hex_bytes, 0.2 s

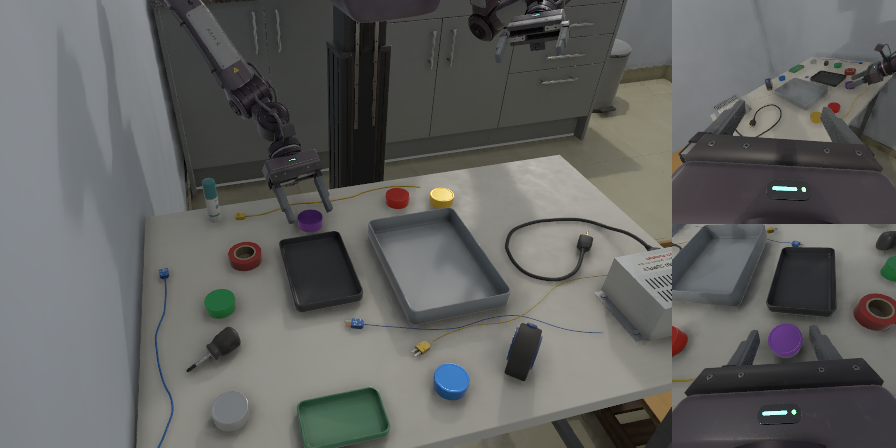R -59 654 866, 37 58 -73, -89 0 -45, 72. L 397 420 1100, -39 22 -89, -85 29 44, 110. Base. Camera 686, 0 62 78, 100 1 0

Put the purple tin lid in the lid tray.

800800800800800800904800800800800800800000800800800
